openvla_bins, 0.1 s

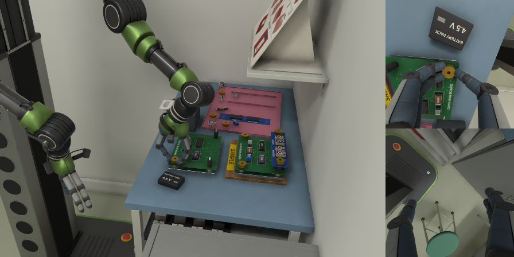R -343 201 1066, 22 91 34, 60 15 -79, 126, tips 0 -75 146, 12 74 147, -12 74 147. L -57 91 1141, -1 86 50, -99 -9 14, 15, tips 0 17 145, 12 -16 146, -12 -15 146. Base. Camera 1503, 2 -86 -51

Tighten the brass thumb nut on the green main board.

128 128 128 128 128 128 255 128 128 128 128 128 128 128 128 128 128 128 128 128 166 150 2 128 128 128 128 128 128 128 128 128 128 128 128
